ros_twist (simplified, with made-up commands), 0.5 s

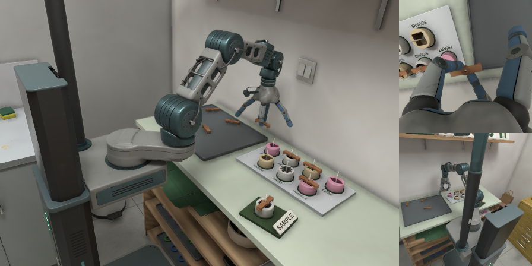R 650 -30 138, 0 0 -100, 84 55 0, 20, tips 0 -19 157, 112 0 148, 0 20 157, -112 0 148. Base. Camera -273 -868 713, 51 72 -47, 82 -57 3

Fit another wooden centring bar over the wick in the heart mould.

twist: {linear: {x: 0.012, y: -0.119, z: -0.025}, angular: {x: 0.00, y: 0.00, z: -0.01}}
gripper: {position: 0.005}
thumb: {thumb_x: 0.000, thumb_y: 0.000, thumb_z: 0.000}
index: {index_x: 0.000, index_y: 0.000, index_z: 0.000}
middle: {middle_x: 0.000, middle_y: 0.000, middle_z: 0.000}
ring: {ring_x: 0.000, ring_y: 0.000, ring_z: 0.000}
cmd_vel: {linear: {x: 0.000, y: 0.000}, angular: {z: 0.000}}
